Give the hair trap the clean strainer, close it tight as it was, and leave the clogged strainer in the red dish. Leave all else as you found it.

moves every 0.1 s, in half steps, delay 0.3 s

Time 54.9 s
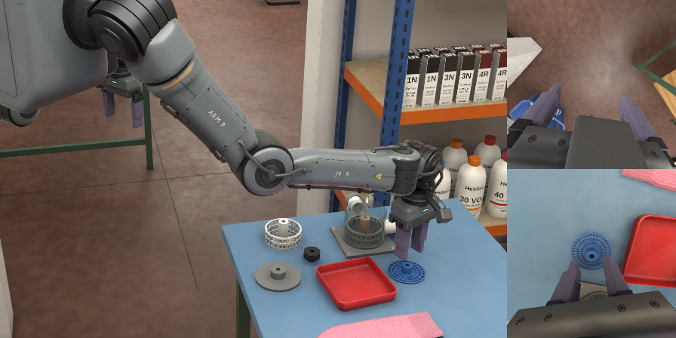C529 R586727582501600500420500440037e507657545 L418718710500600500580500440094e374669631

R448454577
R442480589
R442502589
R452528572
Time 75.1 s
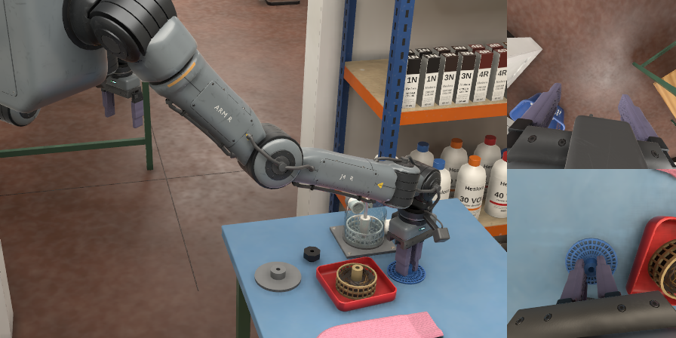C529 R587741581500600500420500439019e511654545 L418718710500600500580500440094e374669631

R498410501
R493402508
R488402517
R475414537
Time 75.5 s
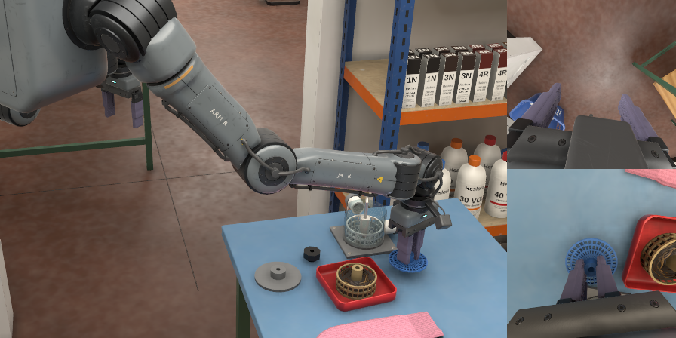C529 R587731582500600500420500439019e508657545 L418718710500600500580500440094e374669631

R464430555
R452456572
R445482580
R444500581
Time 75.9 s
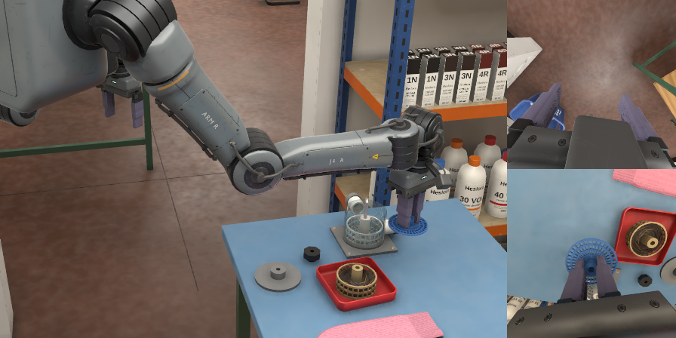C529 R583709587501600500420500440019e501659552 L419718710500600500580500440094e374669631

R450510576
R464522555
R479528531
R491520512
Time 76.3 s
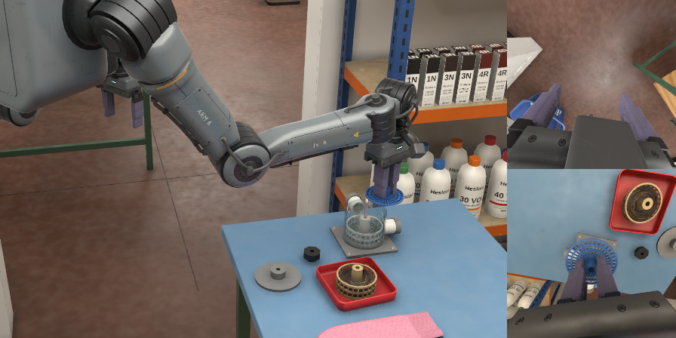C529 R571705604500600500420500439019e496660559 L418718710500600500580500440094e374669631

hold
R500500500
hold
hold
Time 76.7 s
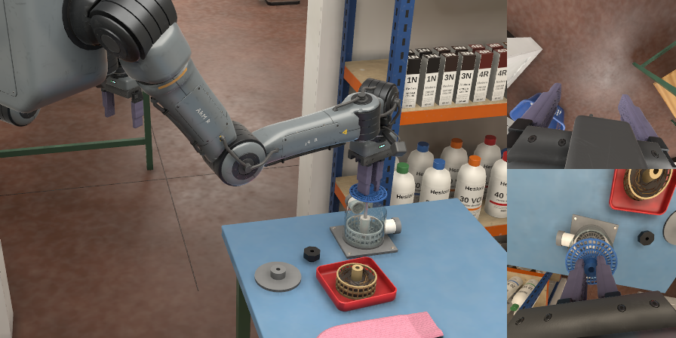C529 R567709610500600500420500439019e495661559 L418718710500600500580500440094e374669631

R500508500
R498518501
R498522501
R500522500
R500524500
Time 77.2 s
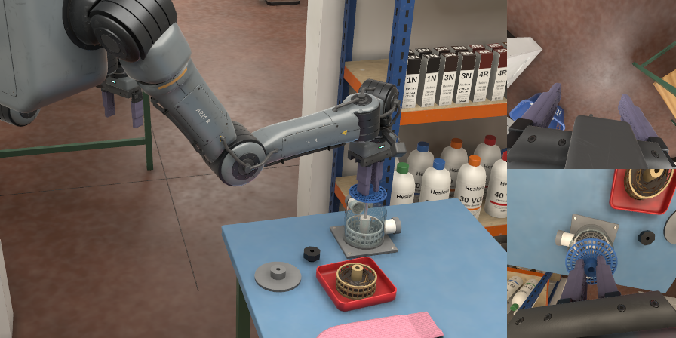C529 R567711610500600500420500439019e495661558 L418718710500600500580500440094e374669631

R500520500
R500512500
hold
hold
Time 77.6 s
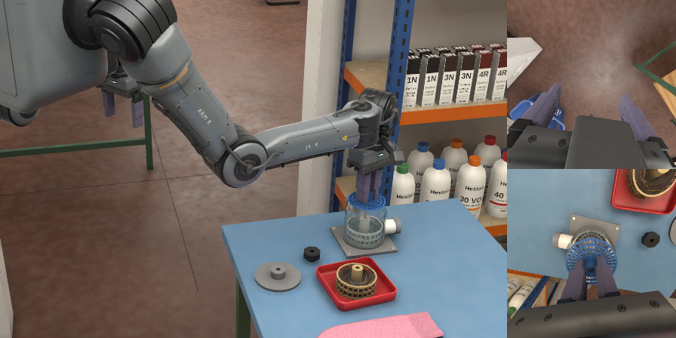C529 R567715611500600500420500439019e496661557 L418718710500600500580500440094e374669631

hold
R500522500
R500544500
R500544500
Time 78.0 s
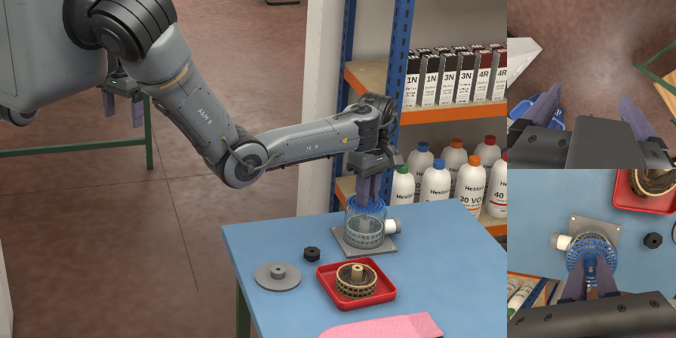C529 R567717611500600500420500439019e496661557 L418718710500600500580500440094e374669631

R500530500
R500514500
R500504500
hold
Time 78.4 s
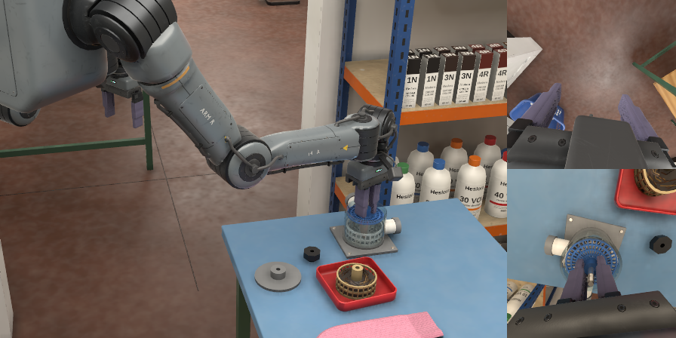C529 R567725611500600500420500439019e498660556 L418718710500600500580500440094e374669631

hold
R500502500500500500518
hold
hold
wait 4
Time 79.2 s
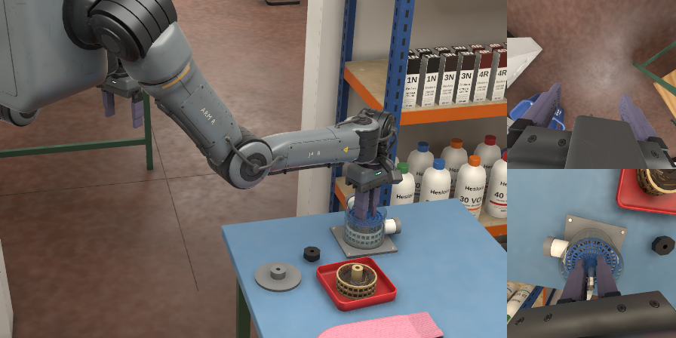C529 R567725611500600500420500439021e498660556 L418718710500600500580500440094e374669631

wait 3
R500482500
R500466500
R500450500
R497440500500500500510
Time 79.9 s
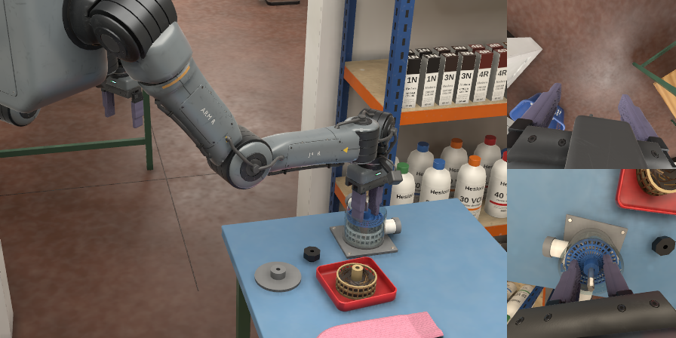C529 R567724610500600500420500439037e498661556 L418718710500600500580500440094e374669631

R486440491
R470448477
R445466461
R427484447
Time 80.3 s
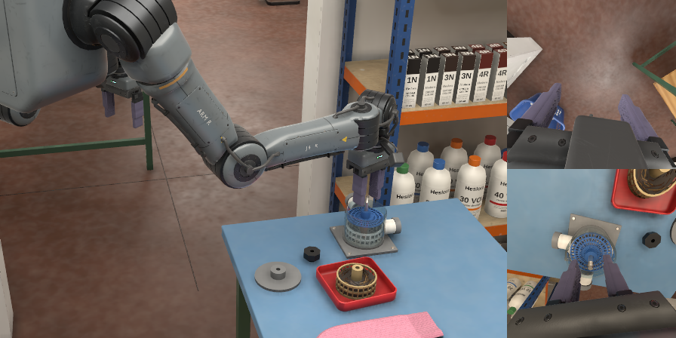C529 R566712610501600500420501439037e494662558 L419718710500600500580500440094e374669631

R418498439e410538471
R417502438e409532466
R418502439e409524469
R417502440e409516469
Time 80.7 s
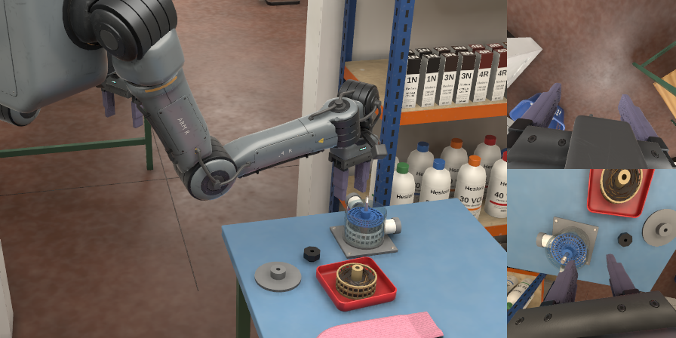C529 R554707601501600500420501440047e482667556 L418718710500600500580500440094e374669631

R417508440
R421518442e414506453
R429536446e424504440
R436556453e434500437
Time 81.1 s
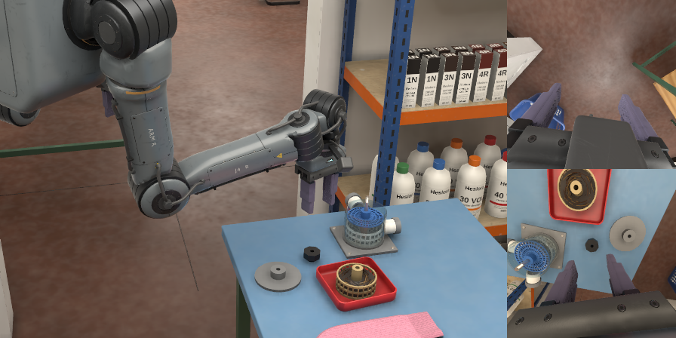C529 R536707588501600500420501440047e462673549 L418718710500600500580500440094e374669631

R454574467e458498442
R471582479e483498445
R487570490
R496552495
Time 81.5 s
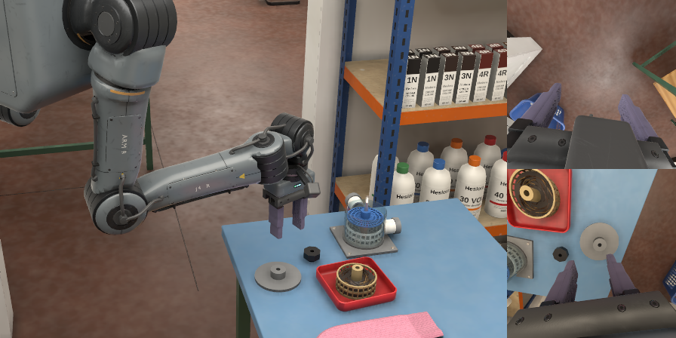C529 R520719576500600500420500439047e443673534 L418718710500600500580500440094e374669631

R500526500
R500508500
R500500500
hold
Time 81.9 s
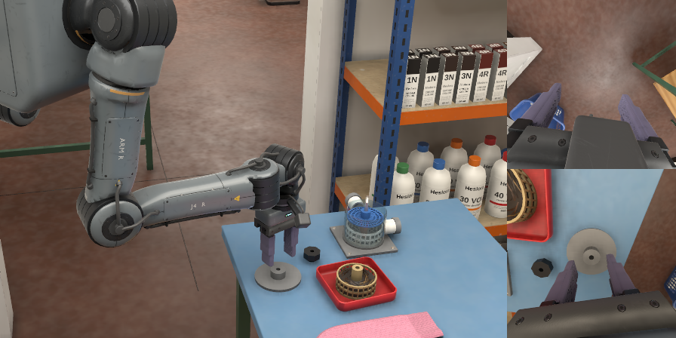C529 R518730575500600500420500439047e443673527 L418718710500600500580500440094e374669631

R500502500
R500522500
R500542500
R500544500
R500534500
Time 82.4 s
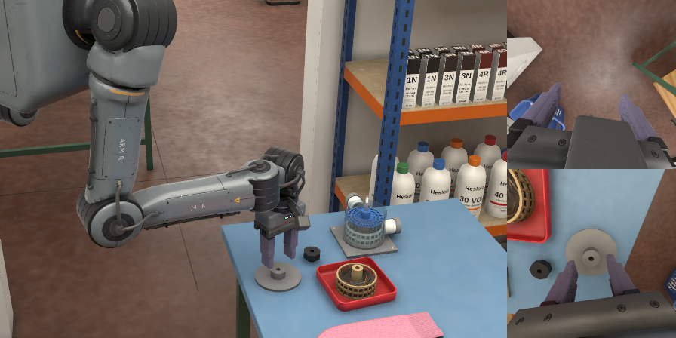C529 R518732575500600500420500439047e444673527 L418718710500600500580500440094e374669631

R500518500
hold
R500500500
R500500500500500500460
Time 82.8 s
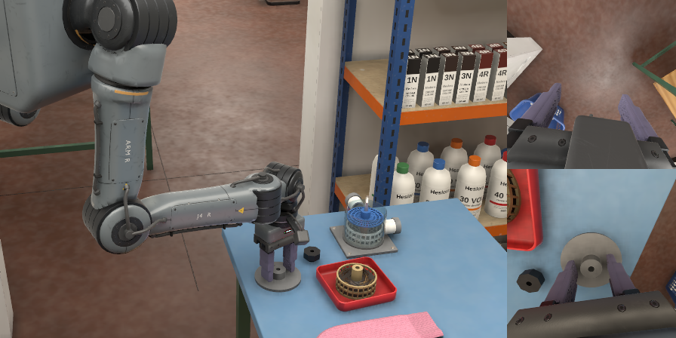C529 R518740575500600500420500439047e447673522 L418718710500600500580500440094e374669631

R500500500500500500460
R500500500500500500460
hold
R500500500500500500460
R500500500500500500470
hold
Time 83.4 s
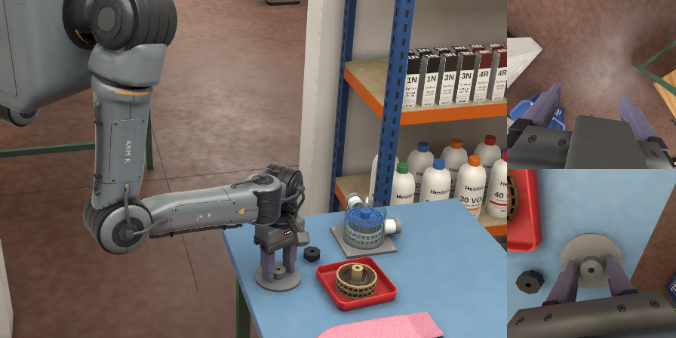C529 R518740575500600500420500439038e447673522 L418718710500600500580500440094e374669631

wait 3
R500474500
R500446500
R500422503
R502406503
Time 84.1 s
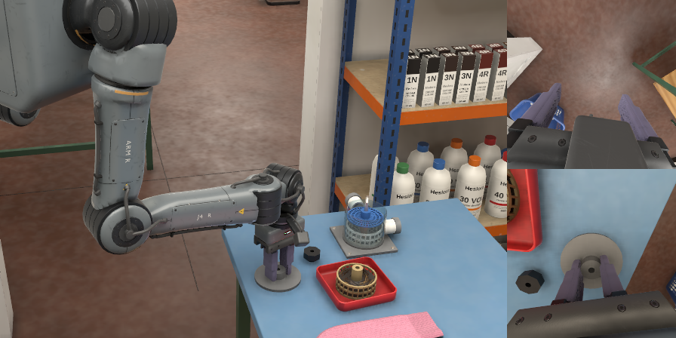C529 R518740574500600500420500439029e447673522 L418718710500600500580500440094e374669631

R510398507e490500550
R521400514e514502542
R540414530
R558434543
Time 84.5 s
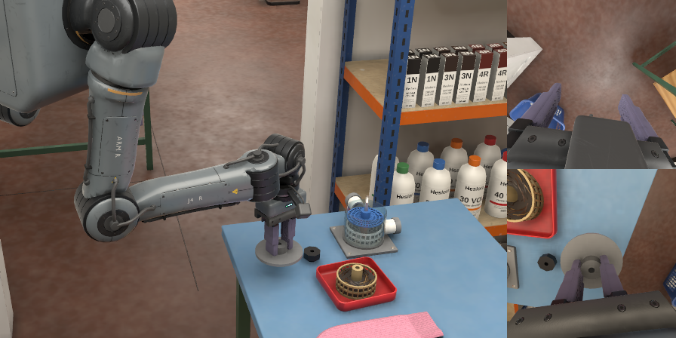C529 R519719575500600500420500440029e441673533 L418718710500600500580500440094e374669631

R574460554
R581482559
R585496561
R586500563
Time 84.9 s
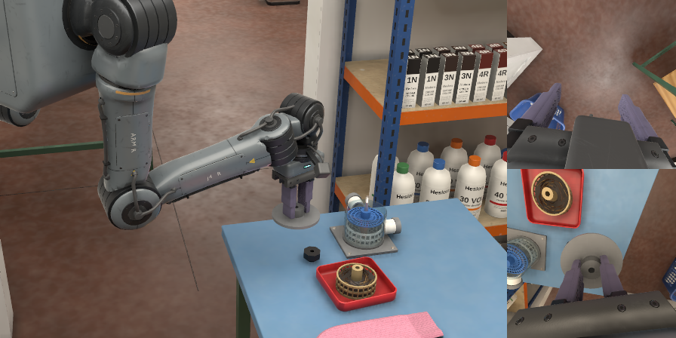C529 R529705582500600500420500439029e450674541 L418718710500600500580500440094e374669631

R586500563
R585500561
R583504560
R577510557
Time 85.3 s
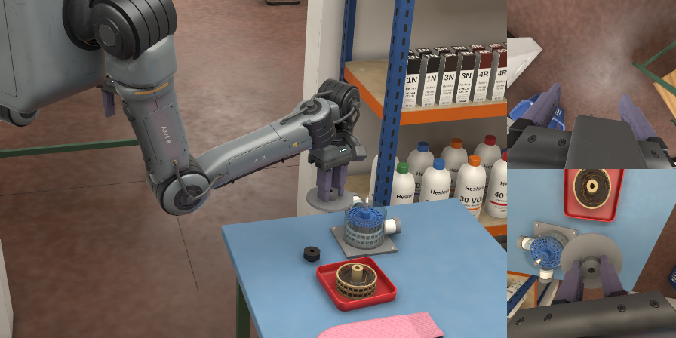C529 R549704598500600499420499439029e476670552 L418718710500600500580500440094e374669631

R554520541
R531528524
R512522509
R502508503
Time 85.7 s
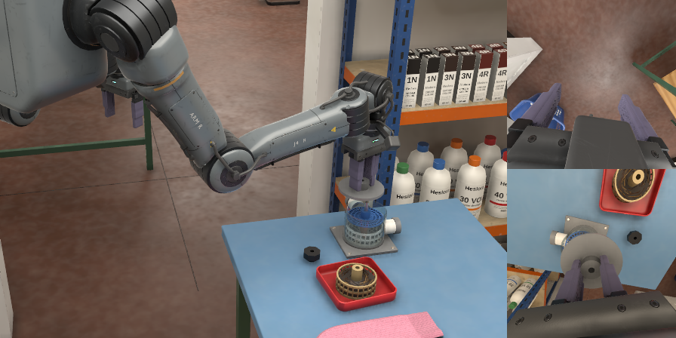C529 R564705608500600499420499439029e490664558 L419718710500600500580500440094e374669631

hold
hold
R500510500
R500518500
R499522498
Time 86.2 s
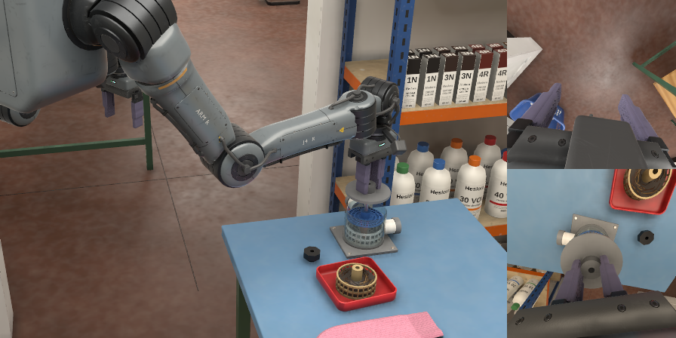C529 R567708610500600500420500440029e494661558 L418718710500600500580500440094e374669631

R500522500
R500524500
R500522500
hold
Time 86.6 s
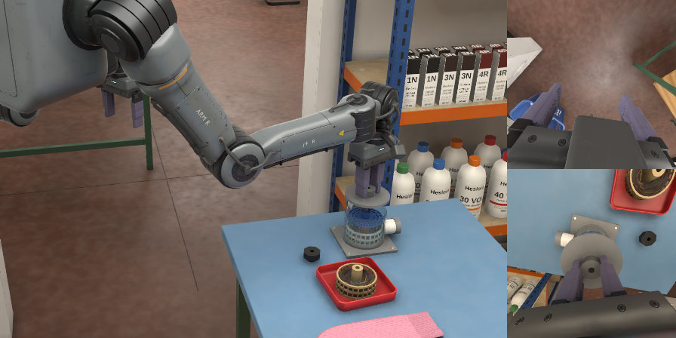C529 R567712610500600500420500439029e494662558 L418718710500600500580500440094e374669631

R500504500
hold
hold
R500508500
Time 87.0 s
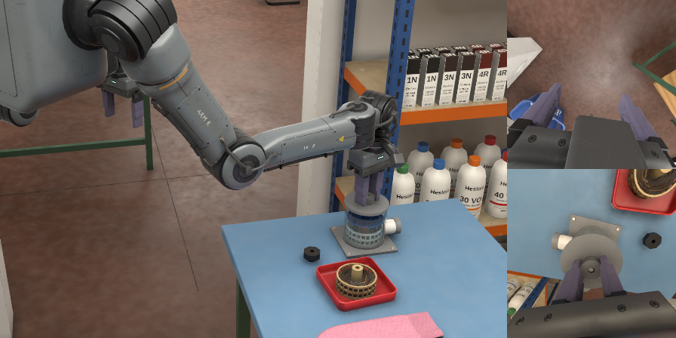C529 R567716610500600500420500439029e495662557 L418718710500600500580500440094e374669631

R500516500
R500518500
R500514500
R500508500
